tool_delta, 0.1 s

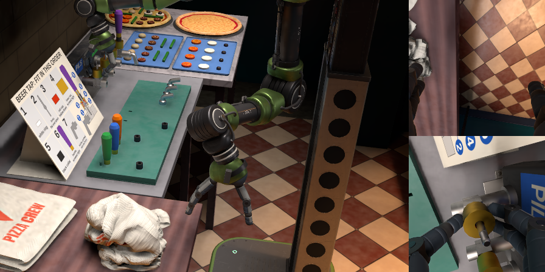R -322 865 1933, -17 98 5, -95 -17 25, 29, tips 0 -24 145, 12 22 146, -12 22 147. L 90 891 1180, -12 98 -15, 99 10 -13, 126, tips 0 75 145, 12 -74 147, -12 -74 147. Base. Camera 994, 3 50 87, 100 -6 0

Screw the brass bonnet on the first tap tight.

R501501500500489563485t500514495i500489497m500489497 L500500500500500500500 B500500500
